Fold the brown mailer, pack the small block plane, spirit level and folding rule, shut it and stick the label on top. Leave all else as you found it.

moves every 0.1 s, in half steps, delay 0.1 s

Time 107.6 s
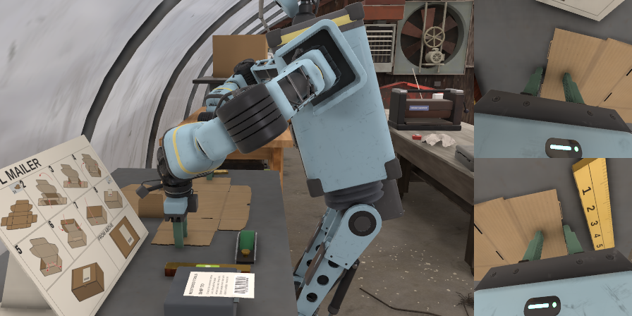C514 R473612621500600490507510599042e510515679 L463611485500600509507491599041e504526422

R500498486502500500500 L500496514500500500500
R500490486502498502500 L500488514498500500500
R499480484506498501500 L501480516494502501500
R499474482510500500500 L501474518490502500500
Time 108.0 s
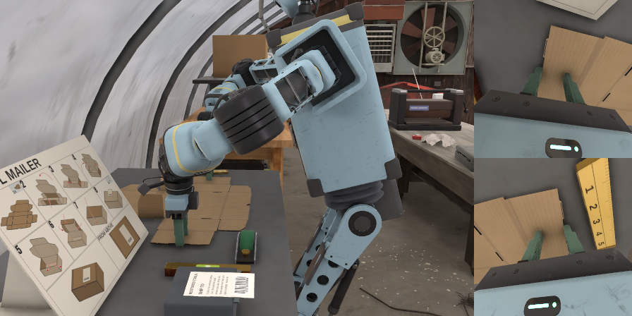C514 R473610620500600496507504600043e508514677 L463609485500600504507496600043e503526423

R498468480520500498500 L502470520480500502500
R500466476528498497500 L500468524472500503500
R499464470530498499500 L502466532472502501500e445510544
R498464464526498499500 L501464538476502502500
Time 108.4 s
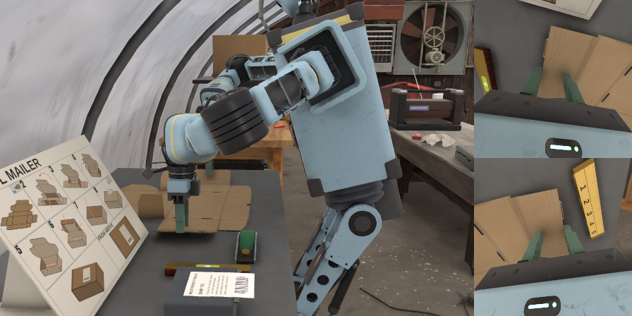C514 R473601617501598521507479597042e499509667 L464601488499598479507521598042e494528430

R498468454518498499500 L500466547482500503500
R498472456510498498500 L502472544490500502500
R505468493492500499500e509476517 L503468508508502499500
R518464533474500501500e553472580 L510464466526500495500
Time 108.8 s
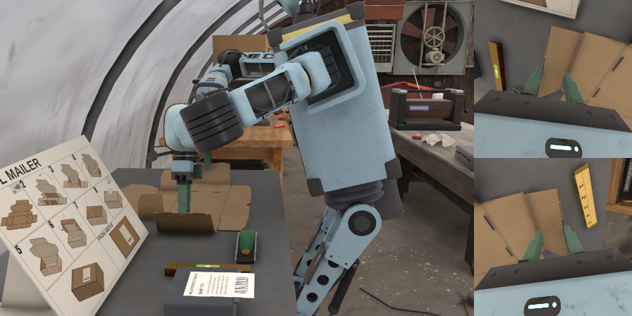C514 R473595612502596527507473596041e495504660 L464595493499596474507526596040e488529435

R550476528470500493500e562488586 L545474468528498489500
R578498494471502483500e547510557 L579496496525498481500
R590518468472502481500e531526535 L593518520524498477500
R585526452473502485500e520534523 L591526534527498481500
